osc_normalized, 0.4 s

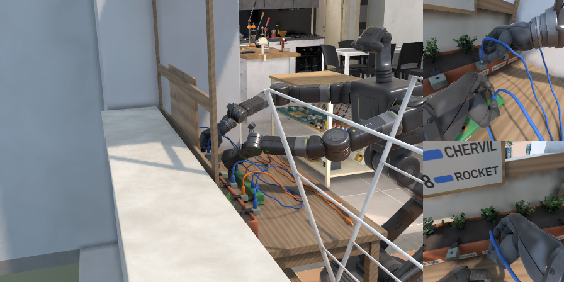R 749 -161 113, 30 62 -73, 91 -42 2, 2, tips 17 34 106, 18 58 109, 6 45 63, -10 43 56, -22 42 51. L 646 -135 51, -30 -63 -72, -91 42 0, 2, tips 17 -35 107, 21 -58 109, 6 -45 62, -10 -43 56, -22 -42 51. Base. Camera 1185 1647 685, -23 -93 -27, -97 25 -4

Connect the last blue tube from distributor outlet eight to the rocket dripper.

[-0.002, -0.002, -0.049, 0.000, 0.000, 0.000, 1.00, 0.002, 0.031, -0.015, 0.008, -0.025, -0.019, 0.000, 0.000, 0.000, 0.000, 0.000, 0.000, 0.000, 0.000, 0.000, -0.001, -0.004, -0.056, 0.000, 0.000, 0.000, 1.00, 0.009, -0.054, -0.049, 0.008, 0.045, -0.045, 0.000, 0.000, 0.000, 0.000, 0.000, 0.000, 0.000, 0.000, 0.000, 0.000, 0.000, 0.000]
